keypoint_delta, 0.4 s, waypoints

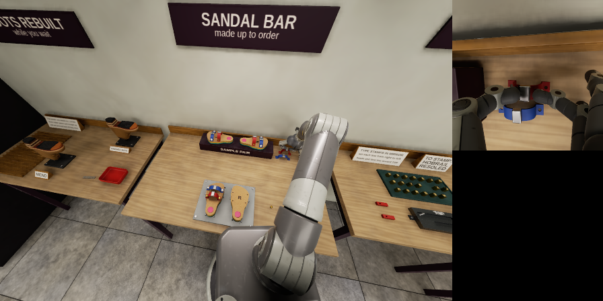R 449 832 726, -7 95 30, 96 15 -25, 18, tips 0 -24 158, 30 101 174, 0 18 159, -30 101 174. Base. Camera 1701, 0 76 65, 100 0 0

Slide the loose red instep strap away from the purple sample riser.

R532501485514501501497499501t500505498i500494502m500497499r500495502 B500500500
